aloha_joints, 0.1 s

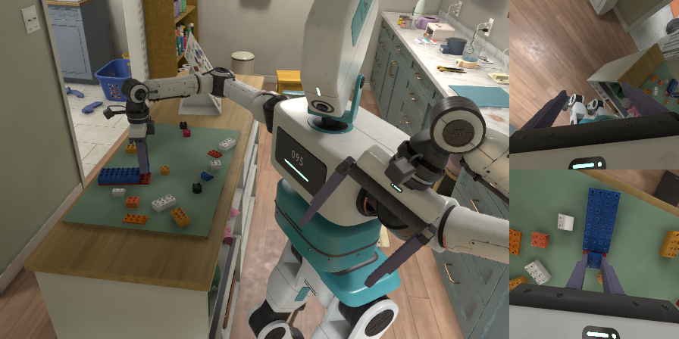R joints 76 84 -70 98 -90 96 35, 394 -495 62, 0 0 -100, -36 -93 0, 30. L joints 44 110 14 128 -39 95 -105, 250 285 322, 35 -25 -90, 40 -83 39, 128. Torso joints 351. Base. Camera 608 645 770, -40 -74 -53, -89 45 4
[0.776, 1.924, 0.241, 2.238, -0.689, 1.665, -1.832, 1.00, 1.324, 1.470, -1.222, 1.713, -1.575, 1.679, 0.604, 0.24, 0.351, 0.000, 0.000, 0.000]

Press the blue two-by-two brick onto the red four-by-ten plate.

[0.775, 1.925, 0.242, 2.238, -0.688, 1.664, -1.832, 1.00, 1.316, 1.471, -1.226, 1.711, -1.578, 1.667, 0.609, 0.16, 0.351, 0.000, 0.000, 0.000]
